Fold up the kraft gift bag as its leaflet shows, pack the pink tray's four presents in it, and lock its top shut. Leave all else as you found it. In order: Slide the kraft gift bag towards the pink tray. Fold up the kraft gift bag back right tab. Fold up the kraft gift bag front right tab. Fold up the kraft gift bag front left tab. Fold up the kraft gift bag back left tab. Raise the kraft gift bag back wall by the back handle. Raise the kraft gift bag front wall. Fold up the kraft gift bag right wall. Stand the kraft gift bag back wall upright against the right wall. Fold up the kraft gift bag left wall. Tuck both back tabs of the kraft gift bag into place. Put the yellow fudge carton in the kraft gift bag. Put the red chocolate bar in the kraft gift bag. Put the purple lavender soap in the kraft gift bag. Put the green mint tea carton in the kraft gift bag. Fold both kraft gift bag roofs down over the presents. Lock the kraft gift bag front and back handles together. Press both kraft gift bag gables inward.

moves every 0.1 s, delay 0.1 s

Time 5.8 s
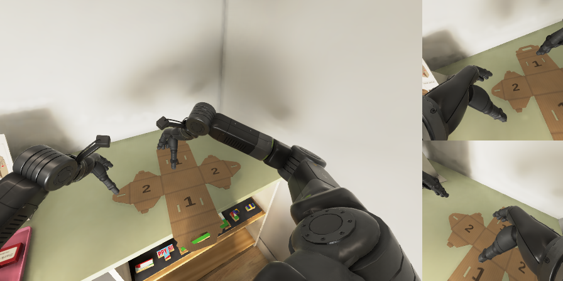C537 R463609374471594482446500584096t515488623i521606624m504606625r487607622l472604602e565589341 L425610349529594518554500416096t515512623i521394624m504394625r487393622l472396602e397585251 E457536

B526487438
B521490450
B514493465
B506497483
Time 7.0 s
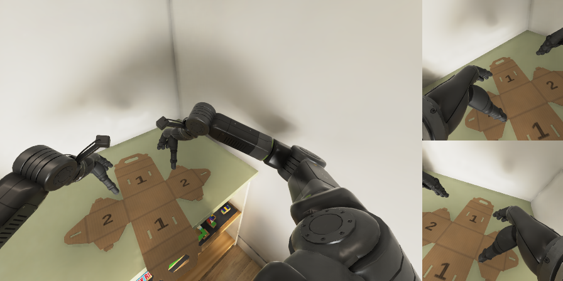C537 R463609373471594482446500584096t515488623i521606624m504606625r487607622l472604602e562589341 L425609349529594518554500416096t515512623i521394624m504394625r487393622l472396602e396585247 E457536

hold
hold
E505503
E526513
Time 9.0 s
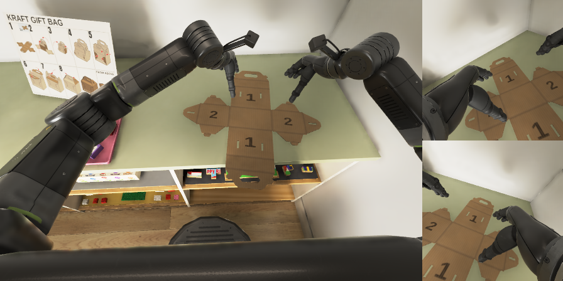C558 R563603367466594505514500599096t515488623i521606624m504606625r487607622l472604602e618584278 L518603373534594495486500401096t515512623i521394624m504395625r487393622l472396602e431579313 E498557

Li495500500m502555462r502564467l506554496
Lm502542456r503551448l507561468
Li498500500m502518468r502524456l504538454
Lr501504479l502512463
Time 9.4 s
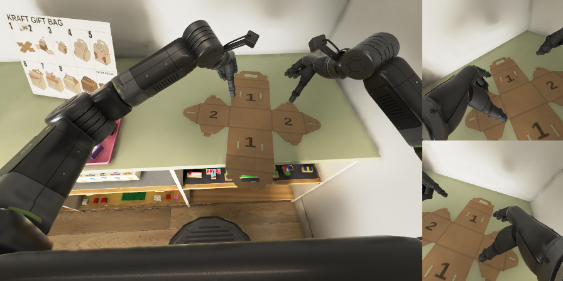C558 R563603367466594505514500599096t515488623i521606624m504606625r487607622l472604602e618584278 L518603373534594495486500401072t515512623i516396624m506455585r490460581l478458587e431579313 E498557

Lm500501494l500500483
Lm500500496r500499495l501500494
Rm500498500
Ri498500500m500481499r500489501l500498501 Lr500500498
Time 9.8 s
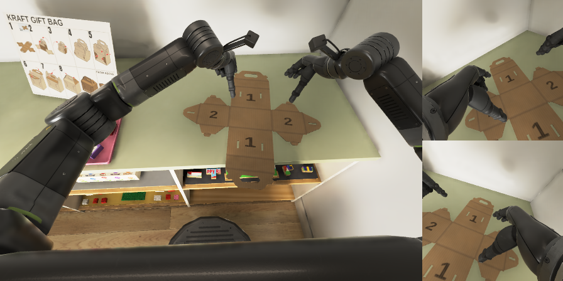C558 R563603367466594505514500599096t515488623i521606624m504606625r487607622l472604602e618584278 L518603373534594495486500401072t515512623i516395624m506457576r490461570l479461560e431579313 E498557

Ri496500500m500456485r500458494l502476507 Lr500500499
Ri495500500m502445462r502437467l506446496
Rm502458456r503449447l507439468
Ri498500500m502482468r502476456l504462454
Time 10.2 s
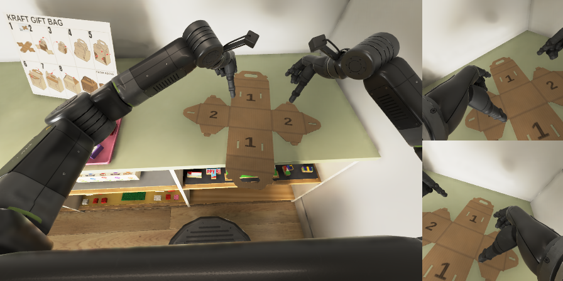C558 R563603367466594505514500599081t515488623i517606624m504562610r488563614l474578609e618584278 L518603373534594495486500401072t515512623i516394624m506456575r490460567l479461559e431579313 E498557

Rr501496479l502488463
Rm500499494l500500483
Ri500499500m500500496r500501495l501500494
R498512500t500505501i500496501 L498512499t500495501i500504501
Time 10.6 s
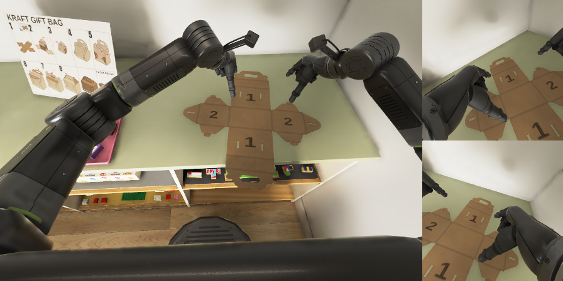C558 R563603367466594505514500599072t515488623i516605624m506544577r490539570l478539561e618584278 L518603373534594495486500401072t515512623i516394624m506456575r490460567l479461559e431579314 E498557

R496532500500499500500i500496501 L496532499
R495549501r500500499 L495549500500499500500i500504501
R496554501 L495553500
R497554500 L496554500t500499500e500523488
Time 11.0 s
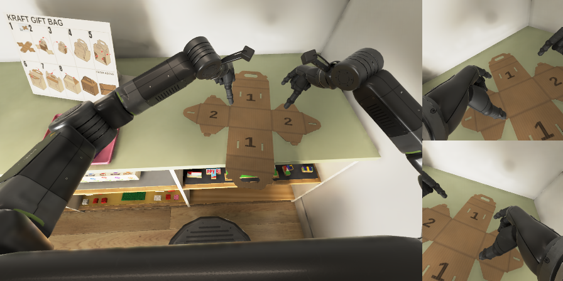C558 R562614367466594504513500599065t515493624i516601625m506544575r490540566l479539559e617588276 L517614373534594495487500401065t515507624i516399625m506456575r490460566l479461559e430584311 E498557

R498552500 L497552499e502520489
R498540499500499499500 L498539499
R498520499 L500519499
L500503500
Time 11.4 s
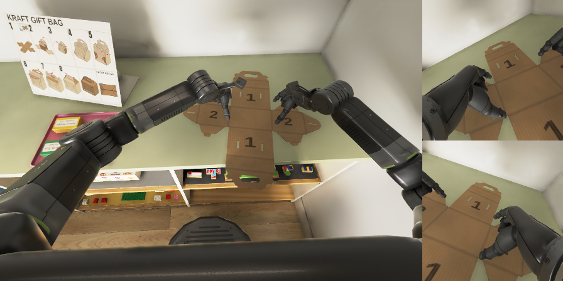C558 R561636368466594504512500599065t515493624i516601625m506544575r490540566l479539559e614595272 L516636373534594495487500401064t515506624i516399625m506456575r490460566l479461559e431593306 E498557

hold
L499499498
hold
hold
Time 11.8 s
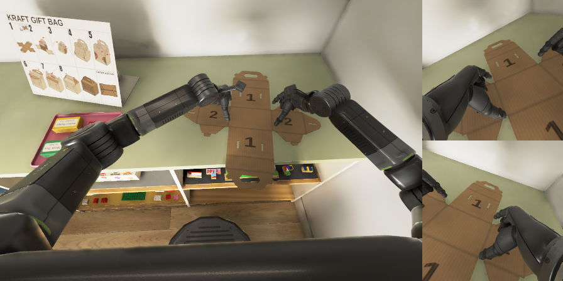C558 R561636368466594504512500599065t515493624i516601625m506544575r490540566l479539559e614595272 L516636373534594496487500401064t515506624i516399625m506456575r490460566l479461559e431594306 E498557

L499498499
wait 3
R501506498500501500500t500498500i500501500 L500506498t500502500i500499500
R502514497t500495499i500505499 L501514498t500506499i500495499
R501519497 L501519498
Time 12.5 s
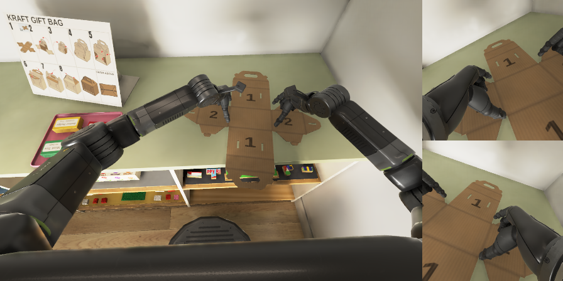C558 R562639367466594504513500599068t515490624i516603625m506544575r490540566l479539559e614596272 L517639373534594496487500401067t515509624i516397625m506456575r490460566l479461559e431595306 E498557

R499517499 L501517499
R499515499 L500514499
R499510499 L499511499
R498505498 L497505498
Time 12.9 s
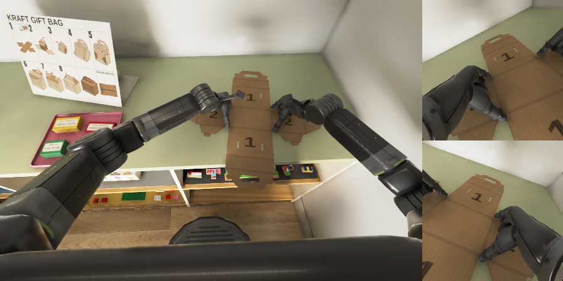C558 R562645367466594504513500599071t515488623i516604624m506544575r490540566l479539559e612598271 L517645373534594496487500401071t515512623i516396624m506456575r490460566l479461559e433597304 E498557

R496501497 L496501497
R493501495 L493501495
R490501494500499500500i499501500 L489501492500499500500i499499499
R485501491 L485501489
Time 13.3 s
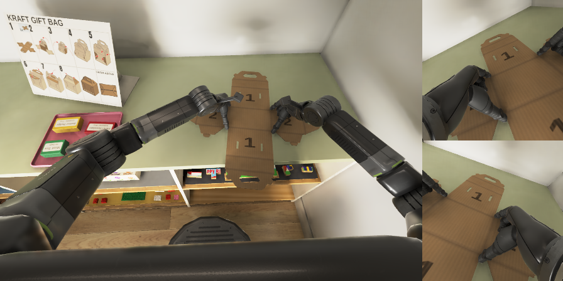C558 R560646366466594504513500599073t515487623i515606624m506544575r490540566l479539559e612599270 L515646371534594496487501401072t516513623i516395624m506456575r490460566l479461559e430598303 E498557

R482500489500498500500 L482501487499498500500t499500500
R479500487500498500500 L479501485499498500500i498498499e478503492
R478500486500498500500 L477501483499497500500t498499500e475503491
R475500485500498500500t500501500 L474501481e473503488
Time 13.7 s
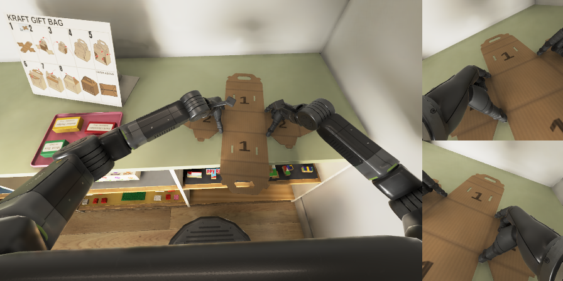C558 R554646363466594503510500599073t515487623i515607623m506544575r490540566l479539559e611600270 L509645367534594497489501401072t516513623i516395624m506456575r490460566l479461559e424599301 E498557

R474501484500497500500 L473501479500497500500e473504485
R471500482500497500500i500498501 L471501478500497500500
R471500482500497500500i501498501 L470501477499497500500
R470501482500497500500 L469501477499497501500
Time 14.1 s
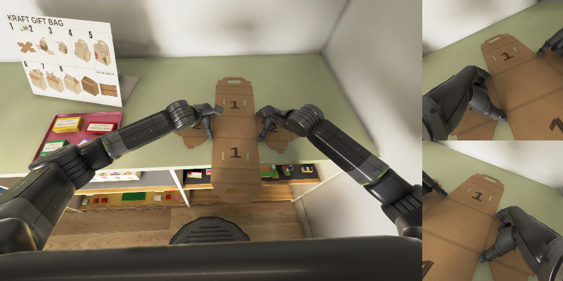C558 R542646356466594502506500600073t514488623i515607623m506544575r490540566l479539559e608604269 L497646359535594498494500400072t515512623i515394624m506456575r490460566l479461559e410601294 E498557

R469501482500497500500i501497501 L469501477500497501500
R470501481500497500500 L469501477500497500500
R470501481500497500500t501501501e490510500 L469501478499497500500
R471501482e489509501 L470501478499497500500
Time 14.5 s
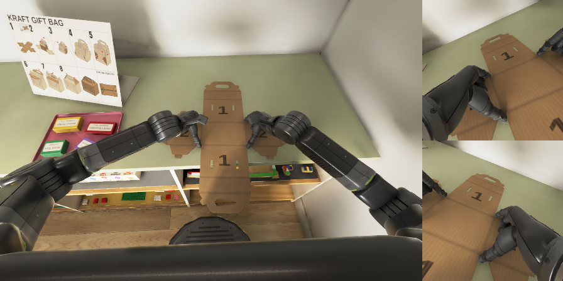C558 R531646349466594501502500600073t515487622i516606624m506544575r490540566l479539559e604608269 L486645350535594500498501400072t515512623i515394624m506456575r490460566l479461559e399601286 E498557

R472500483500498500500t501502500 L472501479
R474500485500497500500 L474501480500498500500
R476501486t501502500i499498501 L476501482500498500500
R479501487500498500500t501503501 L479501484499498501500t499499499e482493485
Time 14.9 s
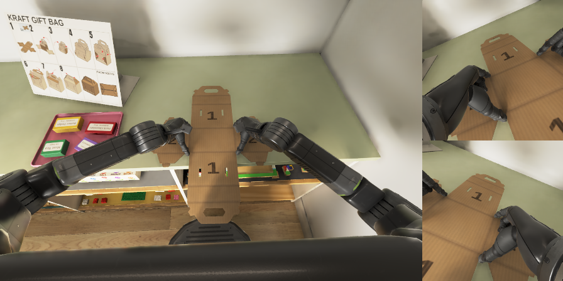C558 R521646344466594500499500600073t515487622i516606624m506544575r490540566l479539559e599612270 L476646343535594501501501400072t515512623i515394624m506456575r490460566l479461559e390600278 E498557

R482501488t501504501i499497500 L482501486499498501500e484492488
R485501491500498500500 L485501488
R488501493t501504501 L487501490500498500500t498498501
R491501495i500497501 L491501493t498497501
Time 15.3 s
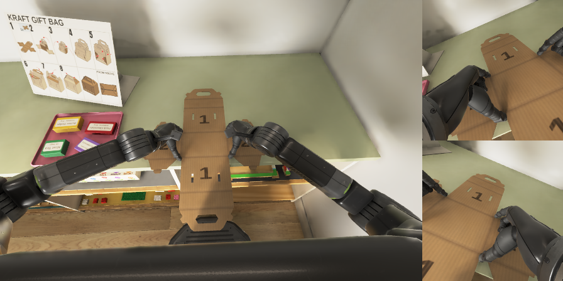C558 R515645340466594498496500600070t515489623i515605623m506544575r490540566l479539559e596614270 L470645338534594501503500400071t516511622i515394623m506456575r490460566l479461559e385597273 E498557

R494501496i500495502 L494501496i499500500
R497498498i501493502 L497498498t497497500i500501500
R499494499t502502500i501492502 L498494499t497498500i500501500
R500487500i500492502 L499487500
